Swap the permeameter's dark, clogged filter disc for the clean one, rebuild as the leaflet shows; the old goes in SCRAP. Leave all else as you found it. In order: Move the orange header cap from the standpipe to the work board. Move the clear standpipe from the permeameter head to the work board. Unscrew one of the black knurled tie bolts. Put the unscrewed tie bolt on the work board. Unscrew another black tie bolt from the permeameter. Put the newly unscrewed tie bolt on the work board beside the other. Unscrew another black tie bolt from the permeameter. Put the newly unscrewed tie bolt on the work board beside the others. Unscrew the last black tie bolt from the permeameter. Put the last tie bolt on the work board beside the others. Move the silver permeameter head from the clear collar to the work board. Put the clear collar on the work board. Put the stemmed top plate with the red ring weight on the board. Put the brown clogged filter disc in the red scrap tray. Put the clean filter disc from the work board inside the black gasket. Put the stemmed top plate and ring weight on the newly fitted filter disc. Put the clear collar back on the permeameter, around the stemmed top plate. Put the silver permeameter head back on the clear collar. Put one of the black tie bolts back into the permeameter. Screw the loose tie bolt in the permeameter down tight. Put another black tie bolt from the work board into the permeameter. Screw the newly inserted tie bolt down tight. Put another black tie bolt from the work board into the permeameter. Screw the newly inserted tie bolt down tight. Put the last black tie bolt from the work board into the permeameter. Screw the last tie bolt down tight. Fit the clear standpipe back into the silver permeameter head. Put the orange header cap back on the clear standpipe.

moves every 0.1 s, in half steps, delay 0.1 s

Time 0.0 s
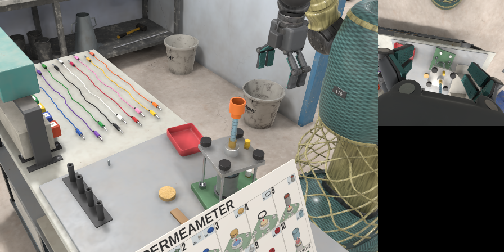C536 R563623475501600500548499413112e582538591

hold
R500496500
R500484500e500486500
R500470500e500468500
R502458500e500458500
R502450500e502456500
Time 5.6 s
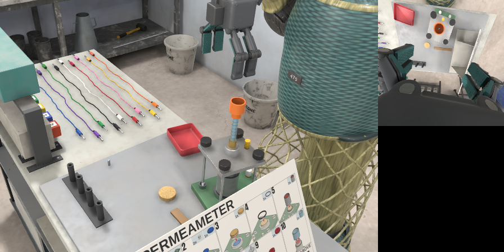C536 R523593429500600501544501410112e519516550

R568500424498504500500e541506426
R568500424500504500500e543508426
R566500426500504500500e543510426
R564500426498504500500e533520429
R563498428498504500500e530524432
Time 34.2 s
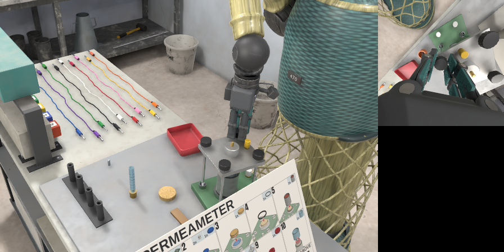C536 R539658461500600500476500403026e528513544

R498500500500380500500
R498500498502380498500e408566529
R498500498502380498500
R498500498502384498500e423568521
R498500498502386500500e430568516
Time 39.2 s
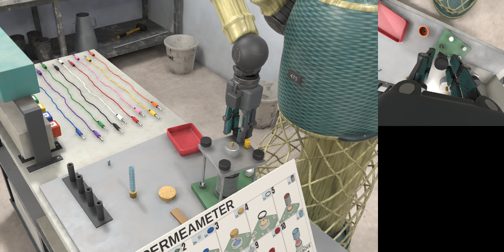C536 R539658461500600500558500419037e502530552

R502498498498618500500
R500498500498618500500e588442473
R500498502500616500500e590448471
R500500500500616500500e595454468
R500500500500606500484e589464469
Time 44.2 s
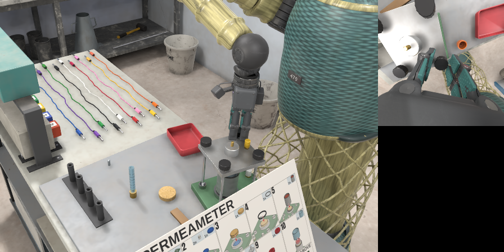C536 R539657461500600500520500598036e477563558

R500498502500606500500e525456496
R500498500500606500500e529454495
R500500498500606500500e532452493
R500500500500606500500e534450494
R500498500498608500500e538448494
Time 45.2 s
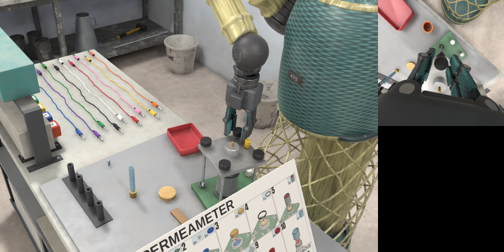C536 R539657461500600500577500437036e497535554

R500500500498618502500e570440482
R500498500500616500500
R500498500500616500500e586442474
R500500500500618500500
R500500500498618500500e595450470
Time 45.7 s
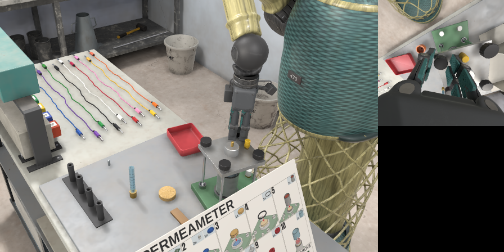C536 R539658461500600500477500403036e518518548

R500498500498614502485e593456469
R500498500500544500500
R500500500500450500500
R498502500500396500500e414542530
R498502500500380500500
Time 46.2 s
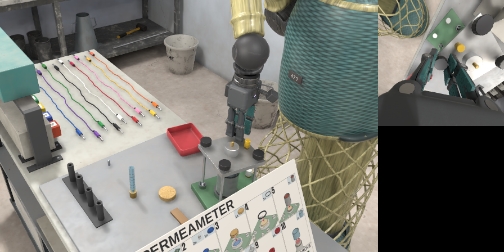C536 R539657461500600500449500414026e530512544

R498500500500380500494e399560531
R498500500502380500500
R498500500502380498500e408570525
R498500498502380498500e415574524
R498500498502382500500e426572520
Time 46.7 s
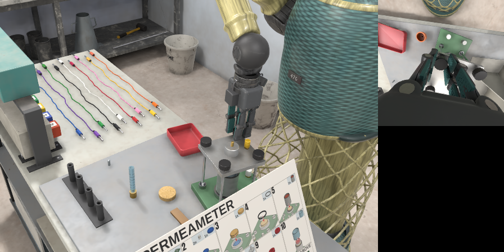C536 R539657461500600500555500417026e506527552

R498500498502384500500
R498500498502386500500e443562512
R498500498500390500500
R498500500500392500500e456558509
R498500500502390500500e458558507
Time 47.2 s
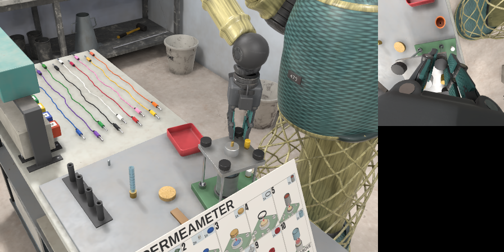C536 R539657461500600500600500508026e489543556

R498500500502390500500e462556506
R500500500502392500500
R500500498502392500500e469550503
R500500500502394500500
R500500500502394498500e475548504
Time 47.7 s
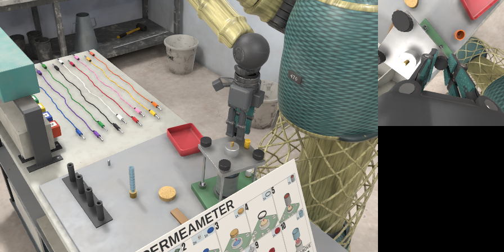C536 R539657461499600500545500590026e480557557

R500500500502394498500e475550504
R500500500502396500500e480544501
R500500500502398500500
R500500500502398500500e484538499
R500500500502398500500
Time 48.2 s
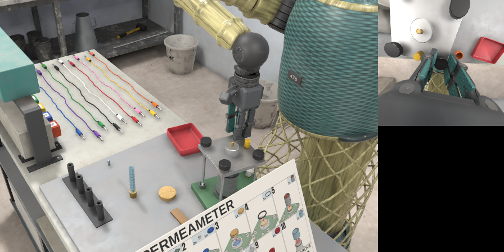C536 R539657461500600499450500586026e474569558

R500500500502398500500e486538498
R500500500502398500500
R500500500502398500500e491534494
R500500500502398502500e491534494
R500500500502424502500
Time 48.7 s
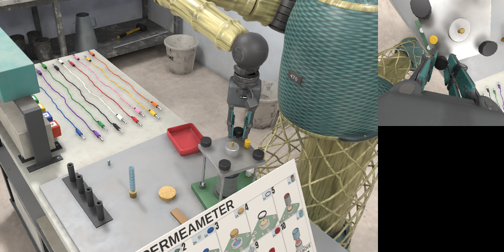C536 R539657461500600499400500507026e470579559

R500500500502466502500
hold
hold
R500500500500544500511e504488499
R500500500500588500500e511474496
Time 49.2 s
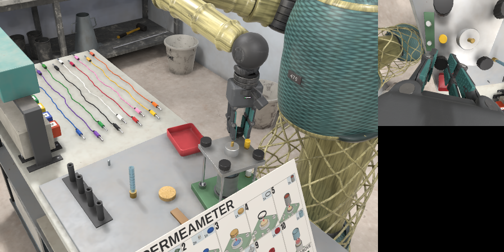C536 R539657461500600500401500487026e470582558

R500500500500604502500e513466498
R502500500500606502500
R502500500500604500500e513464498
R500498498498604500500e510470500
R498500500498604500500
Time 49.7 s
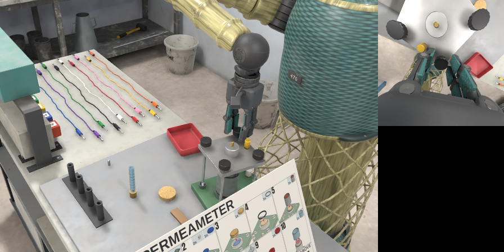C536 R539657461500600500434500575037e473573558

R500500500500604500500e516462501
R502498500500604500500e516464499
R500500498498606500500e518462499
R500500500498606500500e520458499
R500500500500604500500e523458498
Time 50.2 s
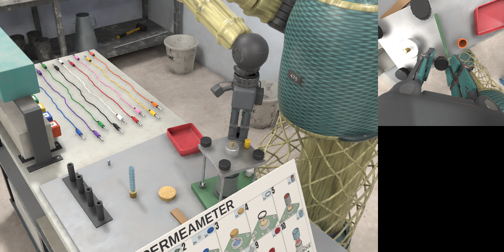C536 R539657461500600500527500596037e477563558

R500498500500604500500e527456497
R500498500498604500500e529454497
R500498500498604500500e529454495
R502500500500608500500e534450492
R502500498500610500500e538448490
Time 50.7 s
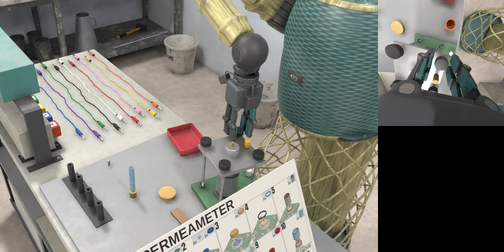C536 R539657461500600500596500529037e484550557

R500498498500610500500
R500498500500608500500e546444490
R500500500498608502500e548446490
R500500500498576502484
R500498500500490500500e493506503
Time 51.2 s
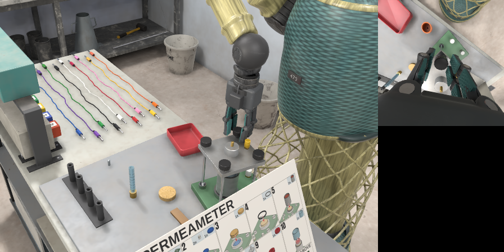C536 R539657461499600500575500434037e497535554

R500498500502418498500e456546511
R498500502502392498500e447560513
R500500500500390500500e451558512
R500500500500390502500e458556511
R500500500502392500500
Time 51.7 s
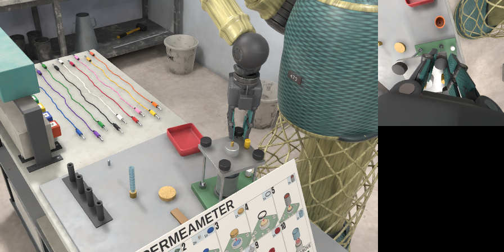C536 R539657461500600500600500506026e489544556

R500498500502394500494e466550506
R500498500500394500500
R498498500500394500500e471548505
R498498500502396500500e471548503
R498498500502396500500
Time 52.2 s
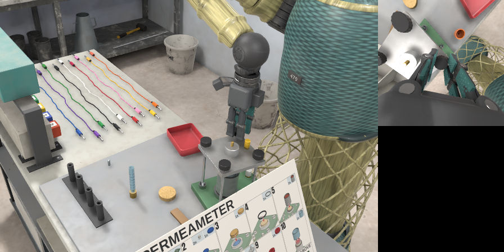C536 R539657461500600500547500588026e480558558

R498498500502396500500e479540502
R498496500502396500500e479544502
R498496500502396500500
R498496500502396500500e486536500
R498496498502394500500
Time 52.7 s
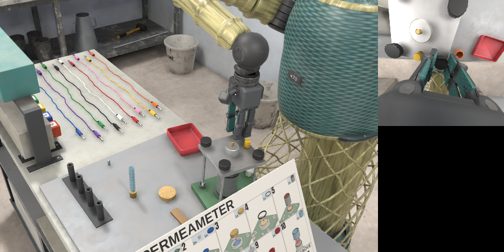C536 R539657461500600500452500588026e474569558

R500498500500394500500e486536502
R500498500500396500500e488534500
R500500500502396500500e488534498
R502498498500396500500e490534496
R502498498500424500500
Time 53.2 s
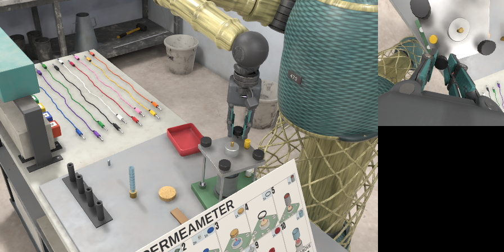C536 R539656461500600500400500507026e470579558

R500500500500466500500
hold
hold
R502496500
R502484500
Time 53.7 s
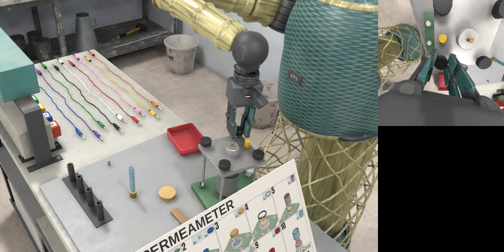C536 R539656461500600500402500482026e469582558

R502468500500504500500e506486501
R502446500500524500500e509470508
R500426500500544500500e514452513
R500406500500558500500e522434516
R502398498500566500500e527424519
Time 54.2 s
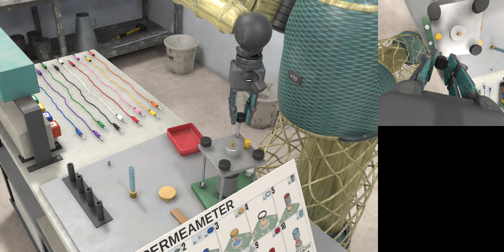C536 R539642461500600500400500505026e471575560

R502394500500566500500e533420520
R500396500500566500500e535422522
R494396499500568500500e536426525
R482400499500568500500e536432529
R458414499500566500500e528446535
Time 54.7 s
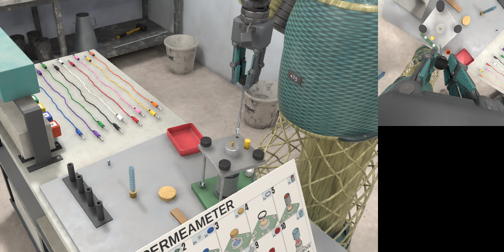C536 R538613461500600500424500564026e480554566

R431432498500566500500e520460538
R411458499500568500500e512476539
R401478497500566502500e506484534
R397494496500566502500e503492529
R397504496500566502500e502496523
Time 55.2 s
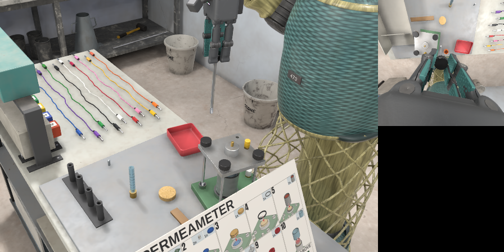C536 R516600461501600500477500597026e485544576

R397514496500566502500e499500518
R395518496500568502500e498500512
R397524496500568502500e499502508
R399528497499566504500e497504504
R399528497499566504500e496506497
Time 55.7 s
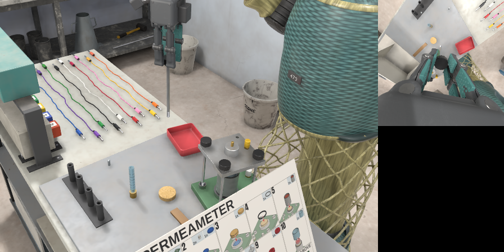C536 R488605460501600500541499591026e485544580

R399530495500566502500e495506493
R401532495500566502500e496508489
R401532495500566502500e495510485
R401532497500566502500
R399532497500566502500
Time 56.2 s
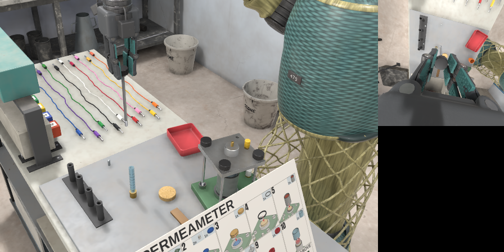C536 R460613460501600500587499549026e483547578

R401534495500566502500e493516472
R403538495500566502500e489522470
R403544495500568502500e490524466
R407552496500568502500e488528463
R419562496500566502500e488532463
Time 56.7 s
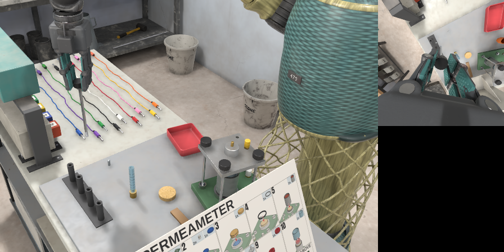C536 R432623459501600500599499486026e481552570

R434574497500564502500e488534465
R456576496500560502500e490528474
R478572496500552502500e493520483
R494556497500530502500e493514491
R502538498e494512497
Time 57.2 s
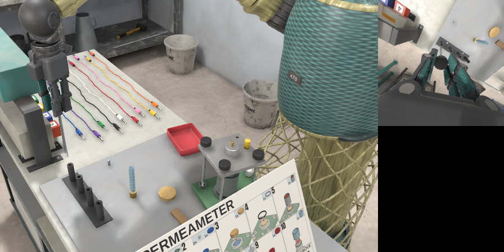C536 R419642459500600500577499436026e478559562

R502520500
hold
hold
hold
hold
hold
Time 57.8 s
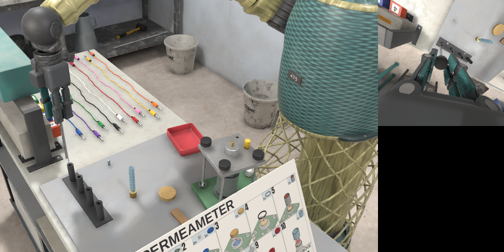C536 R419645459500600500576500435026e477561562

hold
R502500498
R506502501
R508504501
R506506501
R504508501
R502508500
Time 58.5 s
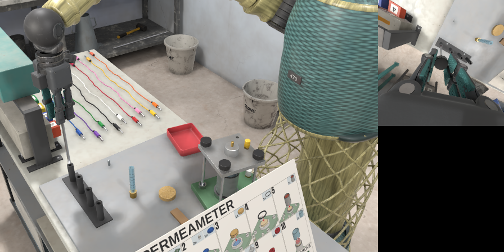C536 R420646459500600500576500436026e477561562

R502508500
R502508500
R500506500
hold
hold
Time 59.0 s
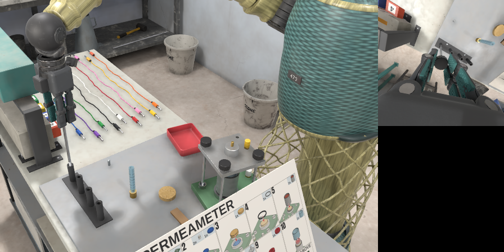C536 R421649459500600500576500436026e477562562

hold
hold
R500518498
R500538498
R500546498e490522496
R500540498e490522496
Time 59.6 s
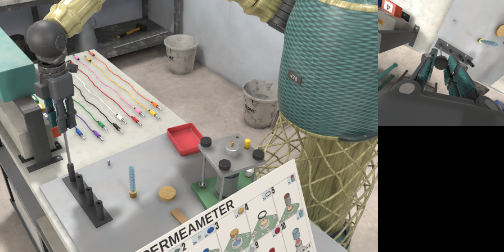C536 R421654459500600500576500436026e476563561

R500530500e492516497
R500520500e494510497
R500518500e496506497
R502516500e498504498
R502508500e498504500
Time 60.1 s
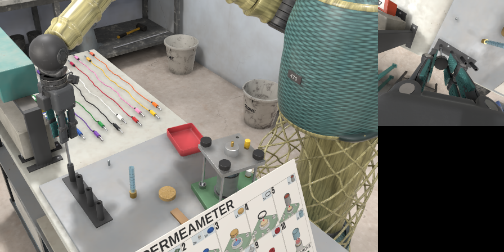C536 R420662459500600500576500435026e474567561

R502502500502500500511e500504500
hold
R500500498500500500500
R500498498
hold
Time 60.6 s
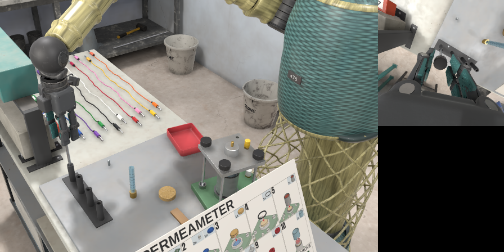C536 R420663459500600500576500435037e474568560

hold
hold
hold
hold
hold
